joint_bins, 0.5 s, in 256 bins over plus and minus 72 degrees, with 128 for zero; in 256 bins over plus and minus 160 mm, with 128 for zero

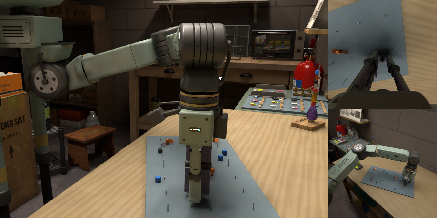R joints 2 106 90 84 74 92 103, 627 -403 35, 0 0 -100, -17 -99 0, 22. Torso joints 602. Base. Camera 597 -918 310, -5 97 -25, 100 5 0

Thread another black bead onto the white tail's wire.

128 127 129 128 129 127 128 0 128 128 128 128
